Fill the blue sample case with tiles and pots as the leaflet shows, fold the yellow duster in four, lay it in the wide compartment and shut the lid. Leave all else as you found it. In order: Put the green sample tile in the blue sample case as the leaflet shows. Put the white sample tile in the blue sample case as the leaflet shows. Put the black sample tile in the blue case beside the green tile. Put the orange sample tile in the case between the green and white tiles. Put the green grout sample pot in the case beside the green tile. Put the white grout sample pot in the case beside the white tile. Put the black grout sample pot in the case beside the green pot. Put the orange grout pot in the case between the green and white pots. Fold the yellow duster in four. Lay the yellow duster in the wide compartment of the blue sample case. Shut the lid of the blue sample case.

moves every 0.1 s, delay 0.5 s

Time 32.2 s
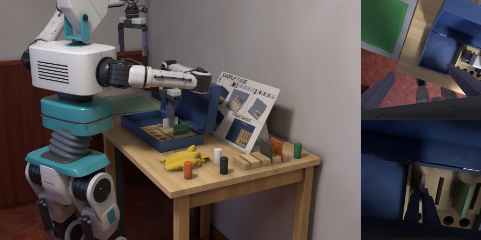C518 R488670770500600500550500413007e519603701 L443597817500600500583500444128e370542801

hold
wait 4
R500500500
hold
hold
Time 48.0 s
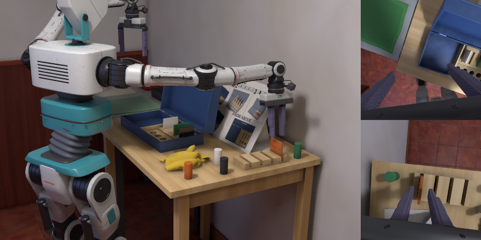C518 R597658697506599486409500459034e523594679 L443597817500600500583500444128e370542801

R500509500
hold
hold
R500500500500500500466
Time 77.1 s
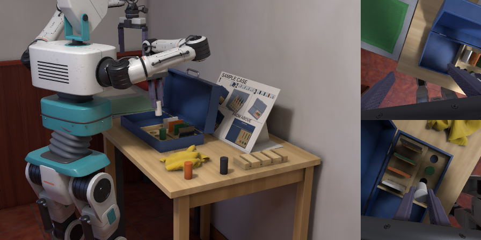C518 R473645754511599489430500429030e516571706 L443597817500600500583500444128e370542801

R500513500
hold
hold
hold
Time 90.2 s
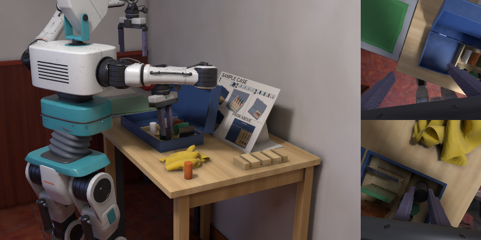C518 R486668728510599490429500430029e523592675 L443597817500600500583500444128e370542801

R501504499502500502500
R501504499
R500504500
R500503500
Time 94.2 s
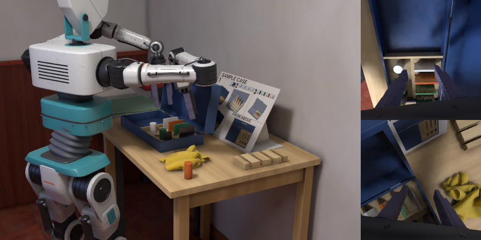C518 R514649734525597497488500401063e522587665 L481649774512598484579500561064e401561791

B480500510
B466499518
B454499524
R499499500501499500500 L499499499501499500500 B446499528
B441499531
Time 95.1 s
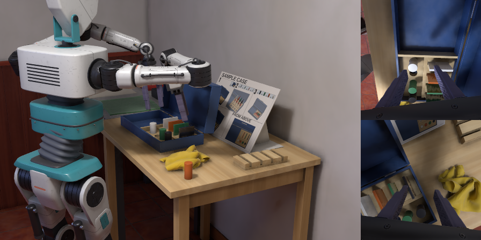C518 R504649728525597498494500400063e517587661 L468650765513598485575500566064e390562781

B467500517
R501501500 B480500510
L501501501 B492500502
R501501501 B494500489
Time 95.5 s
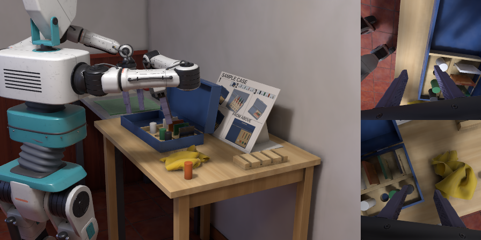C518 R489649718525597501503500400063e506587650 L450649752514598487569500572064e369561758

B486500474
R500499498500501500500 L500499497500501500500 B475501458
B467502445
R500499497 L500499498 B461502436
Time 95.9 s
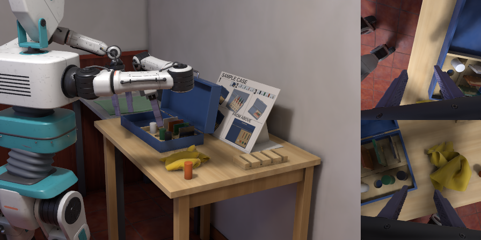C518 R479649709525597503509500400063e501587644 L439649742515598488565500576064e358561744

B458502432
B458502432
B461502436
B466502444
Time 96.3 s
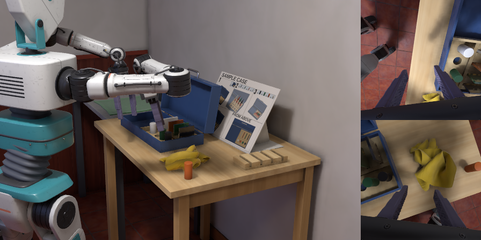C518 R481649692525597499498500400063e498587629 L445649728514598486572500569064e362562739

B473502455
B482501469
R500501502 B493500486
R501501503 L500501503 B505500491
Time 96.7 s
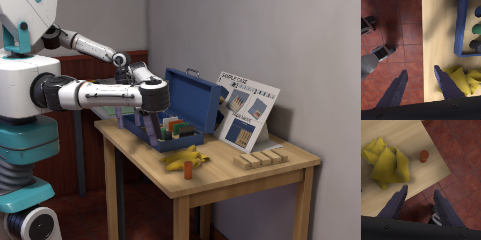C518 R478649651524597495478500402063e481587586 L449649693510598484585500553064e371562721

L501501503 B518500482
B531499466
L502501498 B542498451
R502501499 B551497440
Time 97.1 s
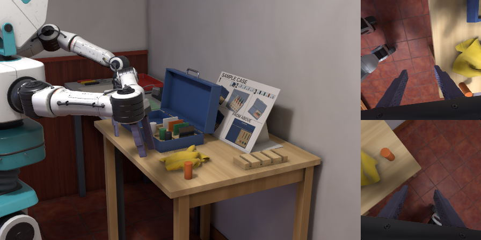C518 R472649627524597492466501406063e465587559 L449649673508598483591500542064e375562708

B558497433
B561496430
B560496430
B555496435
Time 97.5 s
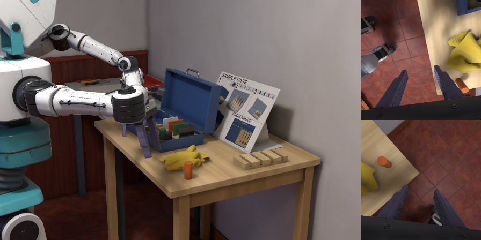C518 R479649625523597490460500408063e466587557 L459649672507598482593500536064e384562711

R499500499 B548497443
B538498455
B526499469
B512500485
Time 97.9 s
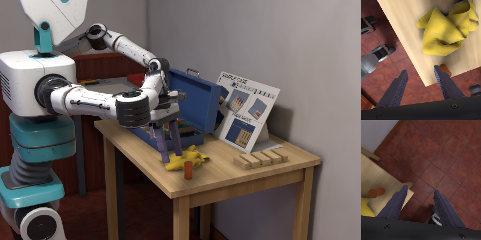C518 R496649613520597486442500419063e469587549 L486649663503598481599500516064e420562716

R499499501 L498499501
hold
hold
hold
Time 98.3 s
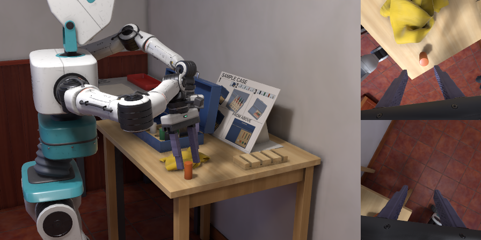C518 R507650601518597483431500428063e471587542 L505650653500598480600500501064e451562715

hold
hold
L500509500
L501520499e505514501
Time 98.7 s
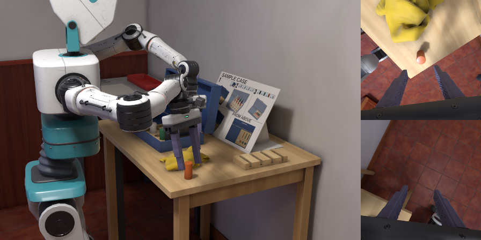C518 R508649600517597482429500430063e471587541 L507649651500598480600500499064e456562714

L501528498e508522502
L501532498
L501534498e507525501
L501532498e506525500
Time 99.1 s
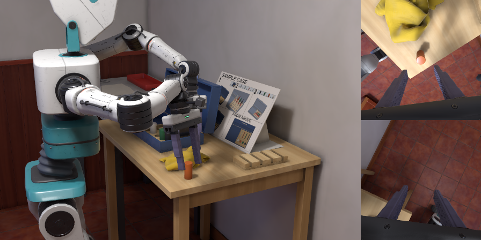C518 R508649600517597482429500430063e471587541 L507650651500598480600500499064e456562715

L501527499e504520500
L500521500e503516500
L500512500e502510500
hold
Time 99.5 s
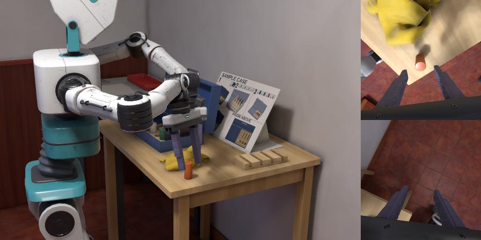C518 R508649600517597482429500430063e471587541 L508662651500598481600500499064e458569715

hold
L500499499500500500460
L500500500500500500460
L500500500500500500460
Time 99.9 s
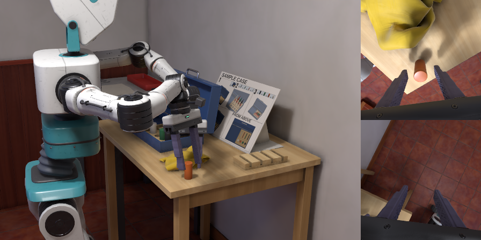C518 R508649600517597482429500430063e471587541 L508673650499598480600500499064e461579715

L500500500500500500460
L500500500500500500469
hold
hold
hold
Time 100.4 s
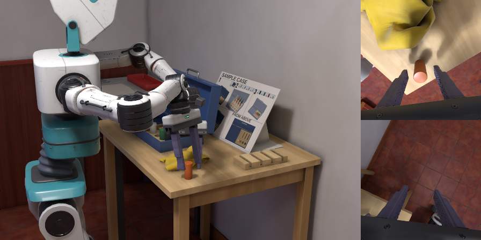C518 R508649600517597482429500430063e471587541 L508673650500598480600500499063e461580715

hold
hold
L500489500
L500477500
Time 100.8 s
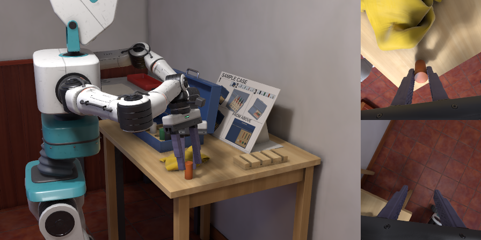C518 R508649600517597482429500430063e471587541 L508674650500598480600500499030e461580715

L499463502
L497454506
L493458521501500500500
L487470536
L484484547502500501500
L482495552503500501500e484484541
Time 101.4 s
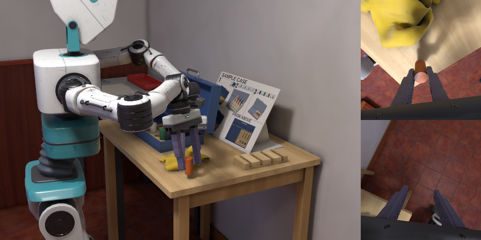C518 R508649600517597482429500430063e471587541 L508667650500598480600500499030e460577715

L481501554503500501500e481485540
L481501555503500501500
L481500554503500501500
L481500554503500500500
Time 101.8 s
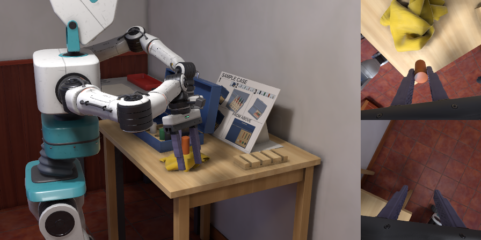C518 R508649600517597482429500430063e471587541 L504651661501598481600499499030e456565725

L482501554503500500500
L482501554503500501500e473495532
L481500553503499501500
L481500553503499501500
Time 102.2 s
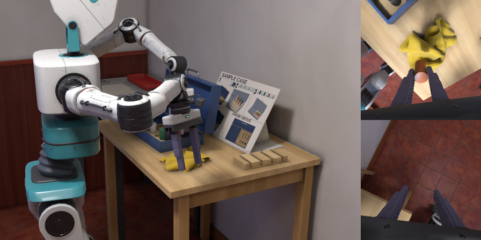C518 R508649600517597482429500430063e471587541 L496651685500599485600500499030e448559744

L481500554503500501500e468511534
L482501554503500500500e467516533
L482503553503500500500e466520531
L483507550504500501500e470520525
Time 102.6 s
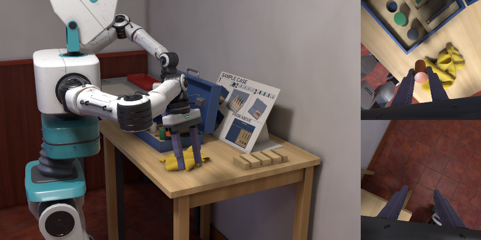C518 R508649600517597482429500430063e471587541 L488651708500599489600499499030e436557760

L487517538e479523519
L492527524502500500500e490523512
L496529512
L499524503
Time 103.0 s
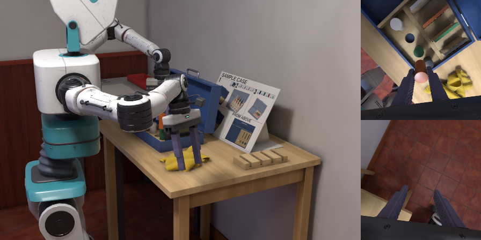C518 R508649600517597482429500430063e471587541 L480651732501600493600499500030e422560775

L500513500
L500504500
hold
hold
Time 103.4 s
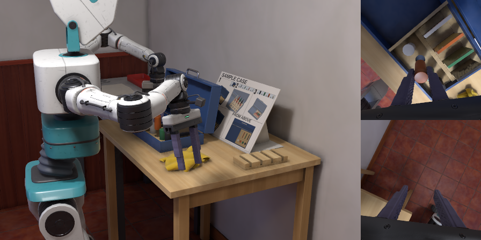C518 R508649600517597482429500430063e471587541 L475660746500600496600500500030e412570784

hold
L501502500
L502504500
L502504500
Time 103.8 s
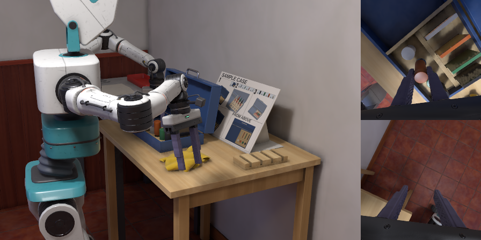C518 R508649600517597482429500430063e471587541 L474665747500600496600500500030e412573784

L501504500
L500503500499500500500
L500503500498500500500
L500503501495500500500
L500503501494500500500
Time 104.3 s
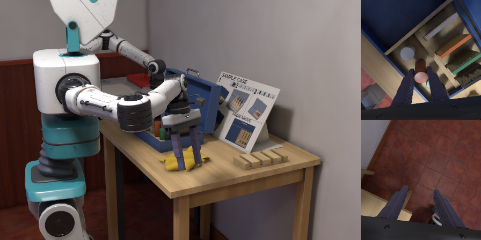C518 R508649600517597482429500430063e471587541 L475666747500600496600500500030e413573784

L500503502493500500500
L500504502494500500500
L500504503495500500500
L500504502496500500500
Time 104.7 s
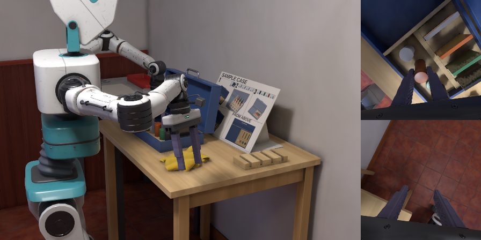C518 R508649600517597482429500430063e471587541 L475667747500600494600500499030e413574784

L500504501497500500500
L500504500
L500504500
L500503500500500500500
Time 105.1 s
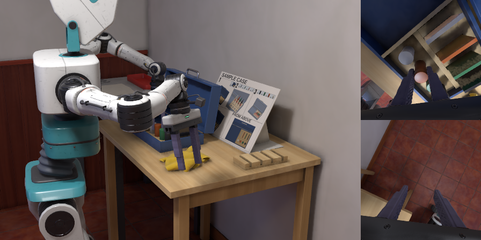C518 R508649600517597482429500430063e471587541 L475669747500599484600500499030e410577786

hold
hold
L500500500
hold
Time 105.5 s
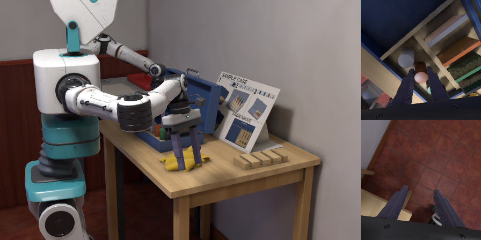C518 R508649600517597482429500430063e471587541 L475671748500598481600500499030e409579787

hold
hold
L500500500500500500511
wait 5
R497503509501502500471 L500491500500500500493
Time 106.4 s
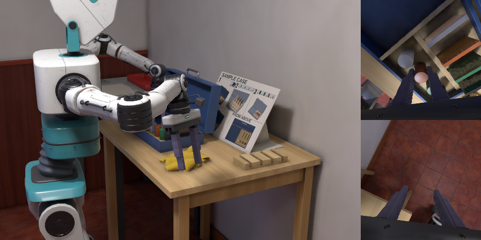C518 R508649600517597482429500430063e471587541 L475671748500598481600500499030e409579787

R493506521502504501500 L498481499
R489509535502506502500 L491470494500497502500
R486511546503509502500 L482464488501494505500
R485513551504510502500 L473463481502491507500
R484514553505510502500e528502540 L466466476503489509500e493481497
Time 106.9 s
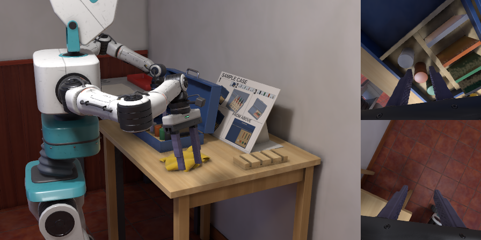C518 R508649600517597482429500430063e471587541 L475671748500598481600500499041e409579787

R484513553505510502500e525502543 L463467473503489510500e495480496
R484513553504510502500 L463467473503489510500e497481495
R484514553505510502500 L463468473503488510500
R484514553505510501500 L463468473503488510500
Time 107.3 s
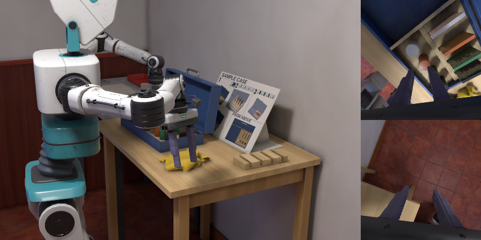C518 R504653614514598484422500437047e481587551 L471659745498598481600503504034e405575787

R484513553505510502500 L464468473503488510500
R485513553505510502500 L466470474502489510500e499481492
R485513553505510502500 L473476479501492508500
R485513553504510501500 L482483486501494505500
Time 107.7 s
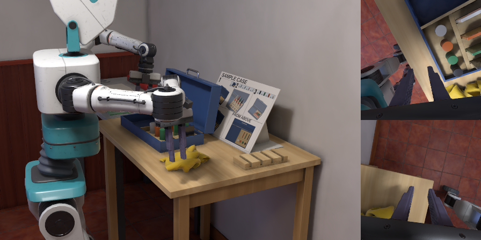C518 R497659637509599487413501450034e493589570 L456644734488598485597515521034e402567786

R485513553504510501500 L490492493
R485513550505509502500
R489509539504507501500 L500500499499500501500
R493506526503505501500
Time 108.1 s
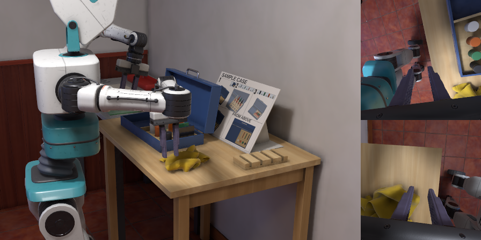C518 R490665660504600492407501464034e498593590 L441631723478597487589526538034e401560783

R497503513
hold
hold
hold
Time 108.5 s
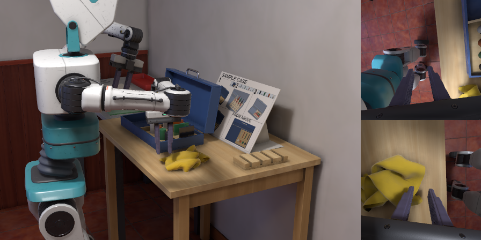C518 R483671682501600497402500478034e497599610 L435626719474596487585529543034e400557782

R499509501500500500495
R498517503
R498522505
R499521504
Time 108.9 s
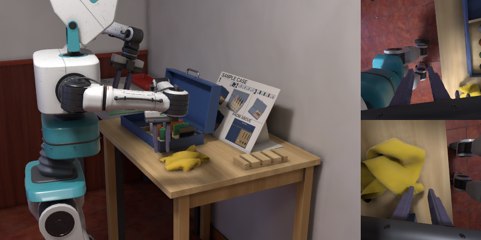C518 R481672690500600500401500483034e496600616 L435626719474596486585530543034e401557782

R499517502
R500511501
R500507500
hold
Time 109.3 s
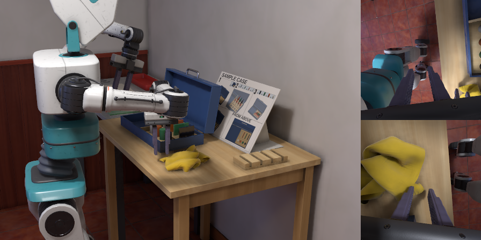C518 R481675690500600500401500483034e496602617 L435626719474596486585530543034e401557782

R499504500500500500471
hold
hold
hold
